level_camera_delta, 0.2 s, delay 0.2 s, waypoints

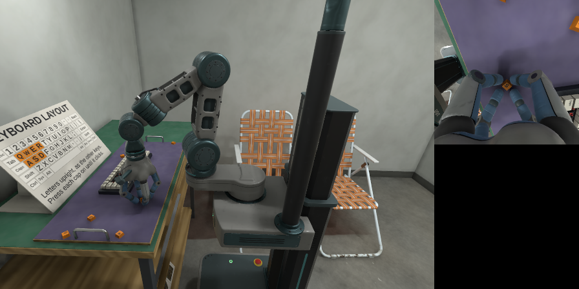R -246 502 610, 0 100 0, -56 0 83, 27, tips 0 -23 157, 23 0 157, 0 23 157, -23 0 157. Base. Camera 529, 1 43 90, 100 -2 0

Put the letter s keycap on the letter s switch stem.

R500500500500500500488t500506500i494500500m500493500r507500500 B500500500
